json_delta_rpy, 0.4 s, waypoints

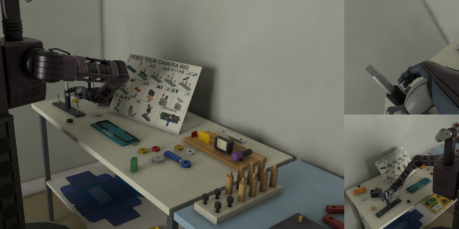R 430 207 88, -64 75 -18, 76 65 0, 45, tips 13 11 105, 20 68 105, 5 68 105, -8 34 55, -18 33 50. Base. Camera -692 -1243 636, 76 56 -34, 60 -80 3

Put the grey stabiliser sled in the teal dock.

{"arm": {"position": {"x": -0.1, "y": -0.1, "z": 0.0}, "grip": 0.40, "thumb": {"thumb_x": -0.1, "thumb_y": 6.1, "thumb_z": 0.0}, "index": {"index_x": 0.0, "index_y": -7.3, "index_z": 0.0}, "middle": {"middle_x": 0.0, "middle_y": -7.4, "middle_z": 0.0}, "ring": {"ring_x": 0.0, "ring_y": 0.0, "ring_z": 0.1}, "little": {"little_x": 0.2, "little_y": 0.0, "little_z": 0.1}}}
